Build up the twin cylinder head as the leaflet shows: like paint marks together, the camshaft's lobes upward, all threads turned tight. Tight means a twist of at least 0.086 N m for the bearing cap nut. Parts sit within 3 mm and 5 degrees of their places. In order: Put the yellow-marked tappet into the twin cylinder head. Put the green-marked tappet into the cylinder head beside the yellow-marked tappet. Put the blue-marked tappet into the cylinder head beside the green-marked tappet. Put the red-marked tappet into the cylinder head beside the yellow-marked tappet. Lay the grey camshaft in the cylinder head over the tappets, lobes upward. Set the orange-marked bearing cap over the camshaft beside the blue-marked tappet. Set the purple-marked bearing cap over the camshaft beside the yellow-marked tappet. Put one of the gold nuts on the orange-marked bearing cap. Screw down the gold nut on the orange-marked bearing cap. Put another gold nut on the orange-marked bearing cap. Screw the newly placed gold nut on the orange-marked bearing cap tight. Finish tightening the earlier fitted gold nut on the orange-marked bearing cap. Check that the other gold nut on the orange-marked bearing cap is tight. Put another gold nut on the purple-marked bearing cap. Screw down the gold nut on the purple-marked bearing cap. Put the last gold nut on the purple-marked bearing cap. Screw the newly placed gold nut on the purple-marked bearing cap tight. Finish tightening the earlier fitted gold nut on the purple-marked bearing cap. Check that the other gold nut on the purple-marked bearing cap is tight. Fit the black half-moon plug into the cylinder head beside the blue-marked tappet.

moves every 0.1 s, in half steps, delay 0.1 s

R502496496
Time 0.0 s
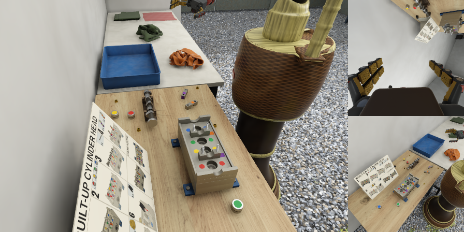C539 R515571543444506417581525447132e578473560

B498503505
B492512517
R504496495 B485523532
B478533545
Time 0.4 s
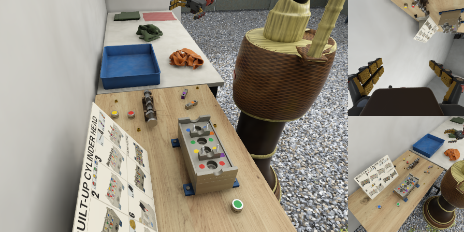C539 R514572538447506416583524450132e577473556

B474539555
B472542560
B472541558
B475536551
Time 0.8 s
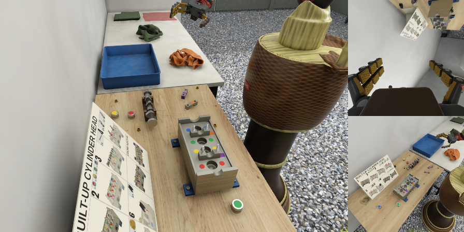C539 R517571498461507408590525464132e576473531

B481528540
B488518526
hold
hold
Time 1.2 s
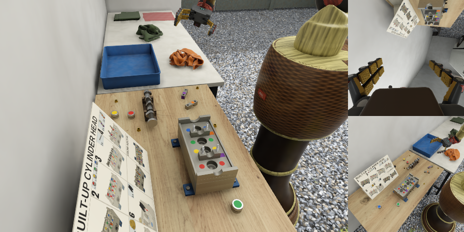C539 R522571476471507405593525473132e577474512

hold
hold
hold
hold
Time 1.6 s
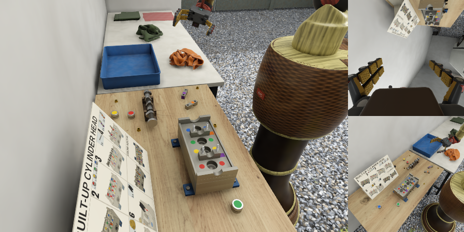C539 R521571478471506405593524473132e577474512

hold
hold
hold
R482502493524498522492
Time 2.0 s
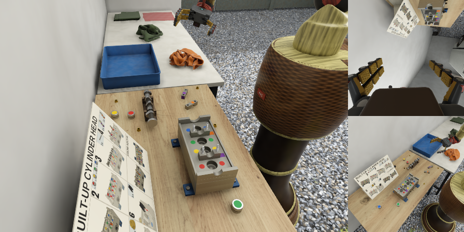C539 R522571478471506405593524473132e577473512

R461506484549494543482
R446506477566488556500
R442508478574482560472
R438508483576476561500
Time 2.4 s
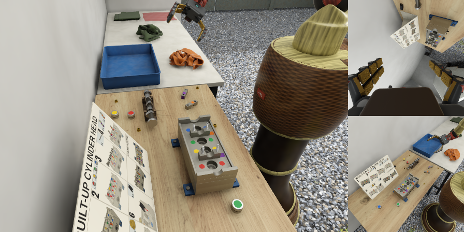C539 R513573475470531410581559494132e578466503

R438508486575470559463
R438510486576464556500
R438508483576460553465
R440508482574456550500
